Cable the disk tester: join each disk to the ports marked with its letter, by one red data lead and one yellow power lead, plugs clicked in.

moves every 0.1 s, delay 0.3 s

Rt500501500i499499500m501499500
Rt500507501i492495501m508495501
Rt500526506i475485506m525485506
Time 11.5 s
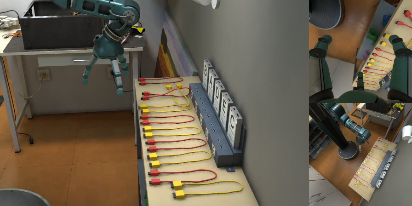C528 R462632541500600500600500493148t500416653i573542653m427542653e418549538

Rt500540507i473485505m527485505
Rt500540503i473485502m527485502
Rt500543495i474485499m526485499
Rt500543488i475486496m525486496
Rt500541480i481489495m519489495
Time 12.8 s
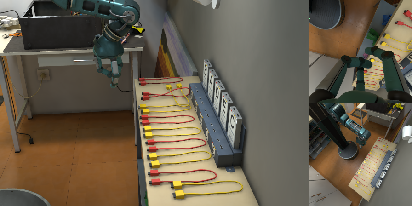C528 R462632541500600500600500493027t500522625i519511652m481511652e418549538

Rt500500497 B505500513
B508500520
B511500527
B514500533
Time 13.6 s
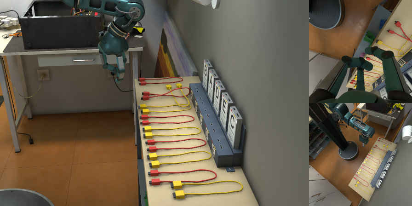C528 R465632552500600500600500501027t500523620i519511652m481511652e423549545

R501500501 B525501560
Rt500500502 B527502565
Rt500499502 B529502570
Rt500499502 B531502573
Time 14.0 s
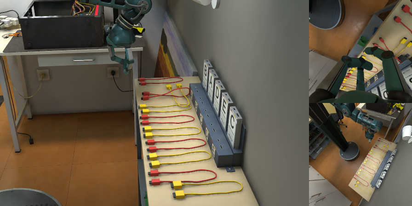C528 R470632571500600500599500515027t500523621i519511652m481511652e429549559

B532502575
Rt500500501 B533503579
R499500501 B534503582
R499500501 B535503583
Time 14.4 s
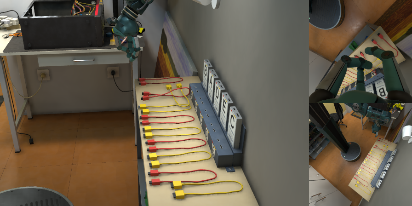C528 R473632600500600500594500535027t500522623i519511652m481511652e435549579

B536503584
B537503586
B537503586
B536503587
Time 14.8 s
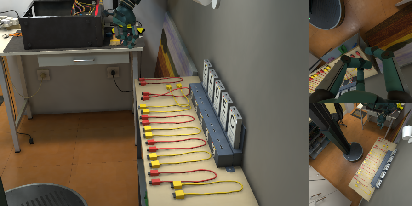C528 R468632634500600500583500556027t500522625i519511652m481511652e436549604

B536503587
B536503586
B536503584
B535503583
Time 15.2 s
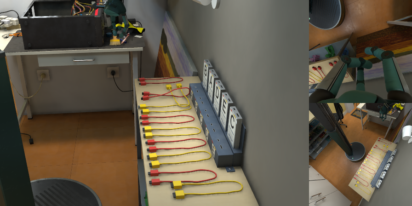C528 R454632667500600500566500575027t500522624i519511652m481511652e431549631

B534503580
B533503578
B531503574
B530503570
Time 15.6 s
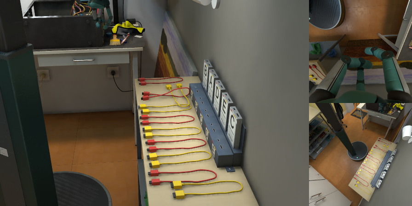C528 R433632696500600500545500589027t500522625i519511652m481511652e419549655

B528503566
B526502560
B524502556
B522502552
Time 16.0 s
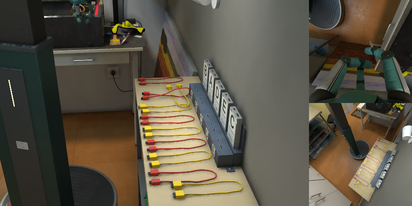C528 R408632716500600500523500597027t500522624i519511652m481511652e404549673

B520502548
B518502541
R501500500 B515502535
B512501529
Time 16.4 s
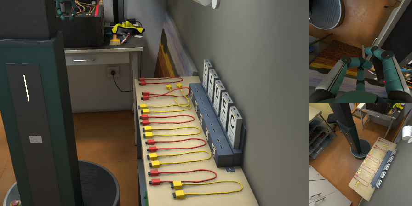C528 R386632728500600500506500600027t500522625i519511652m481511652e390549684

B509501523
B507501518
R501499499 B504501513
hold
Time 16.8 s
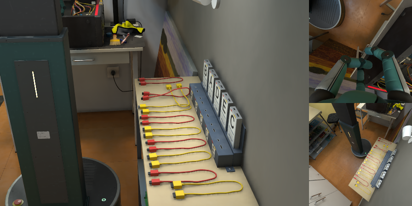C528 R372632734500600500495500600027t500522624i519511652m481511652e380549691

R501500499 B497501503
B490501502
B482501503
B475501506
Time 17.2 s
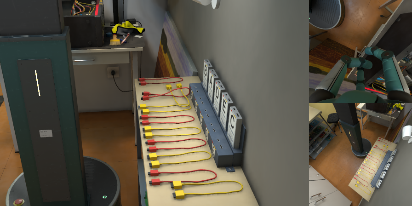C528 R368632735500600500492500600027t500522624i519511652m481511652e377549692

B468501510
B461500511
B455500511
B449499510
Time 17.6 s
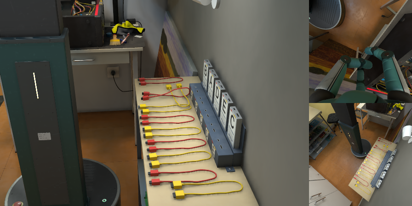C528 R370632729500600500493500600027t500522625i519511652m481511652e379549686

B444499510
B440499509
B436498507
B432498507
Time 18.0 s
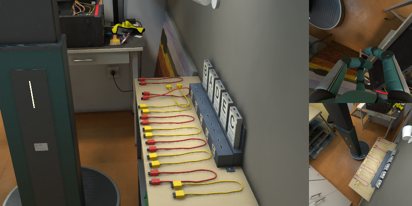C528 R371632710500600500493500600027t500522624i519511652m481511652e380549667

B429498505
B427498503
B425498502
B425498501
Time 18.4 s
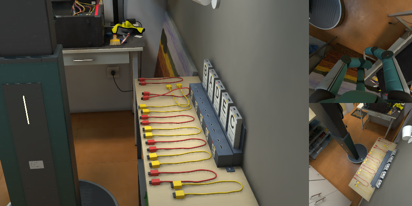C528 R371632683500600500492500600027t500522625i519511652m481511652e381549640

B426498500
B427499499
B429499498
B431499498
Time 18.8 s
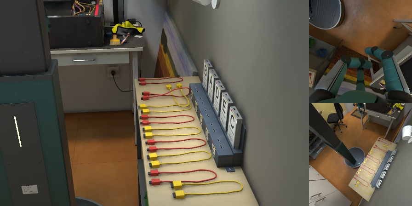C528 R373632651500600500491500600027t500522624i519511652m481511652e383549609

B434499499
B438499498
B443499498
B448499498
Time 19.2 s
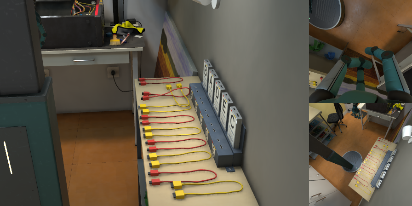C528 R375632621500600500490500600027t500522625i519511652m481511652e385549579

B454499498
B460500498
B467500498
B473500499
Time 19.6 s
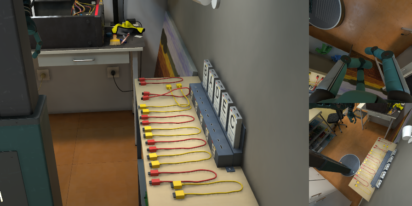C528 R377632596500600500490500600027t500522624i519511652m481511652e387549554

B480500500
B488500500
hold
hold
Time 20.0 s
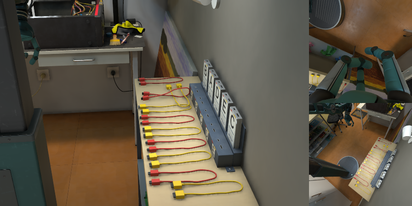C528 R379632581500600500491500600027t500522624i519511652m481511652e389549539

hold
hold
hold
hold
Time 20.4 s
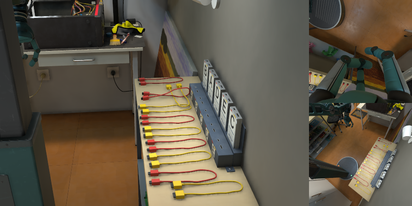C528 R380632579500600500491500600027t500522625i519511652m481511652e390549536

hold
hold
hold
hold
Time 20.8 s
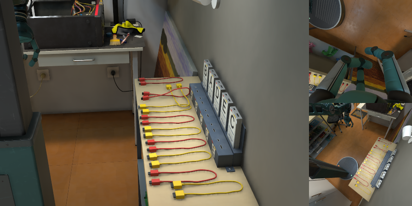C528 R379632579500600500491500600027t500522624i519511652m481511652e389549537

R500503500e500504500
R500509499e500510500
R500516500e500516500
R500523500e499516503
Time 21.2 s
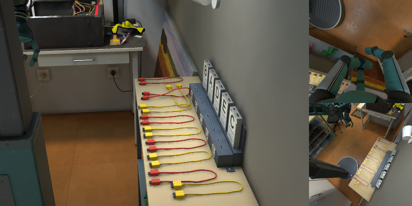C528 R379632579500600500491500600027t500522625i519511652m481511652e389549536

R500528501e498507509
R500527501e498510508
R500524501e499517503
R500522500e500525499
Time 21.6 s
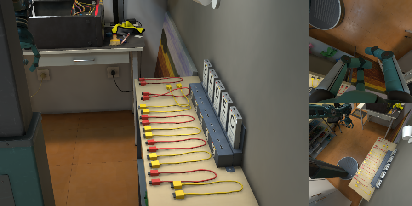C528 R379638579500600500491500600027t500522624i519511652m481511652e389555537

R500522500e500523499
R500522500e500523499
R500522500e500522500
R500521500e500522500
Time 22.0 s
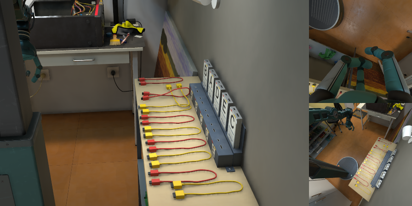C528 R379649579500600500491500600027t500522625i519511652m481511652e389561539

R500520500e500522499
R500520500e500521500
R500519500e500524498
R500515501e501532493
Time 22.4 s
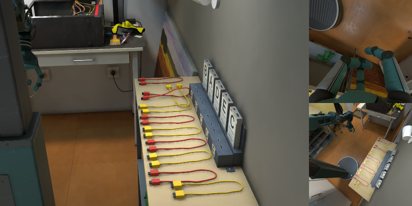C528 R379659579500600500491500600027t500522624i519511652m481511652e389571539

R500509500e502527492
Re501512496
hold
hold
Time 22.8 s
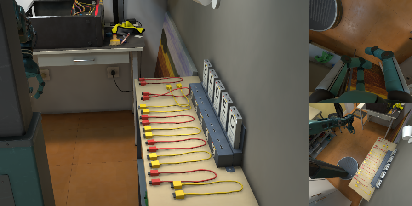C528 R379666579500600500491500600027t500522624i519511652m481511652e389582537

hold
hold
R495500507503500502500
R492498515507499504500
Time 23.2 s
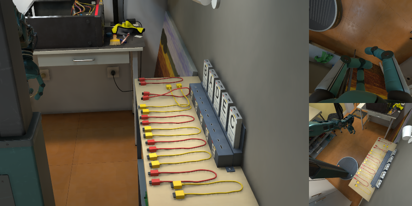C528 R379667579500600500491500600027t500522625i519511652m481511652e389585536

R497497522510496508500
R507496525511493511500
R517495525511491513500
R525494522511489513500
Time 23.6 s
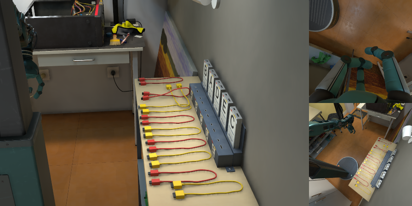C528 R377667582497600505490495599027t500522624i519511652m481511652e389584536

R532493518510488512500
R536492515510487511500
R540491511510487510500
R542490507510486509500
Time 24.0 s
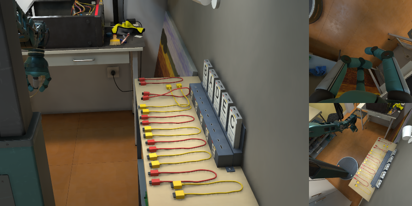C528 R383665592479596519480477595027t500522625i519511652m481511652e397588535

R545490502511485508500
R547490498511485506500
R549490493510485505500
R551490489510484504500
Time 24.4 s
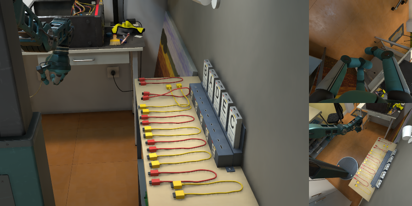C528 R399660597460588526467460586027t500522624i519511652m481511652e410591533

R551492485510484503500
R550492482509484501500
R548493478508485500500
R548494475508485499500
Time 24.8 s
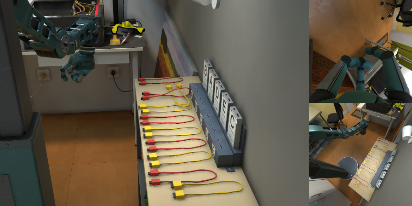C528 R419656595447580529454444569027t500522625i519511652m481511652e422594528

R546495472507485498500
R544495471507485498500
R543497469506486497500
R542498467505486496500
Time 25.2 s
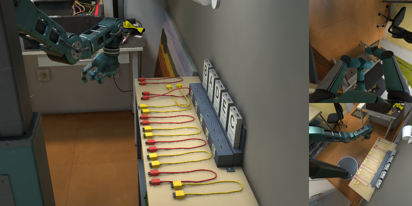C528 R440653585440576526441436550027t500522624i519511652m481511652e433596521

R540499466504487496500
R539499465504487496500
R538500463503487495500
R537501462502487494500
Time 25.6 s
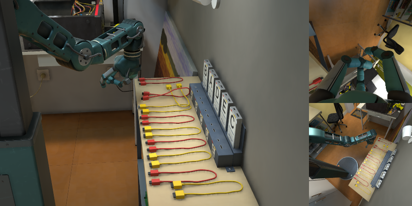C528 R458651572439576520430436530027t500522624i519511652m481511652e440597514

R535502461501488494500
R534503461501488494500
R533505461501488494500
R531506462500489494500
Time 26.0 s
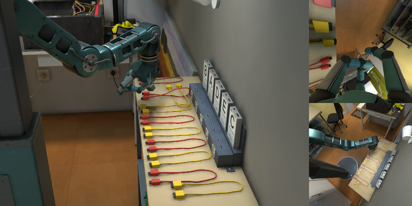C528 R475651556441580512421440513027t500522625i519511652m481511652e446599507

R526509466500490495500
R520511472499492496500
R513512482499495497500
R507512491
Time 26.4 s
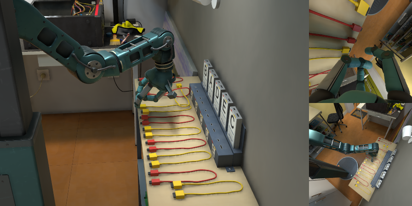C528 R489653539446584504416446499027t500522624i519511652m481511652e450600500

R502508496500499499500
hold
hold
hold
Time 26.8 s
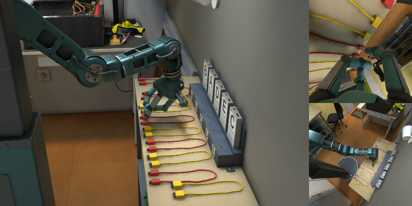C528 R495658531450586499414450492027t500522625i519511652m481511652e452600496

R500494500
R502487497
R506480486
R510478475
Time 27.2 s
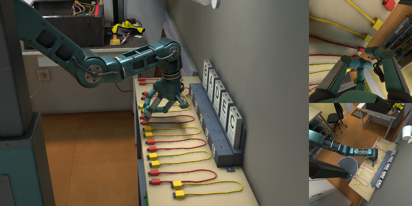C528 R495659530450587499414450492027t500522624i519511652m481511652e452601496

R513488465
R515501462500499500500
R511514471
R507520483
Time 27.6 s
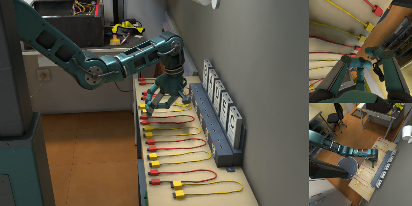C528 R497652525451587499413451492027t500522625i519511652m481511652e453601493

R503518493
R501512497
R500506499
hold
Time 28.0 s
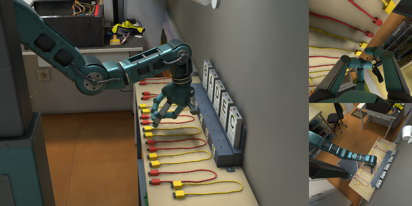C528 R502656513450587499414450491027t500522624i519511652m481511652e454602487

hold
hold
Ri503502500m497502500
hold
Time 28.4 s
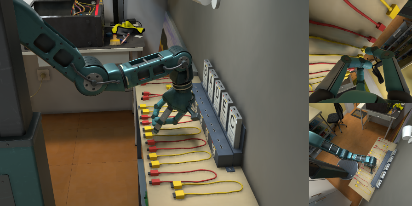C528 R502659512450587498414451491027t500522624i519511652m481511652e454602487

hold
hold
hold
hold
hold
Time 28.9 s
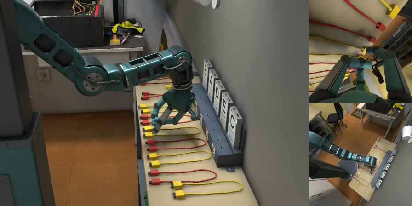C528 R502659512451587498414451491031t500522625i521512652m479512652e454602487

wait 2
R500507500499501500500
R500513500499503500500
R500514500
R500511500
R500507501
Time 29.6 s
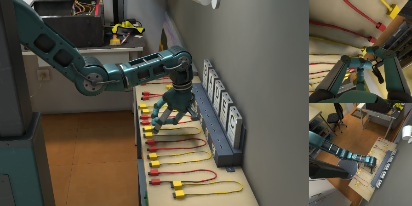C528 R502660512450587498414450492032t500522625i522513652m478513652e454602487

R500503503
R499501506
R499500509
R499499511
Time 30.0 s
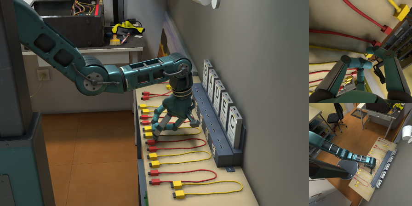C528 R502665512450587499413450494032t500522624i522513652m478513652e454602487

R499499511
R500498506
R500496500
R499493496
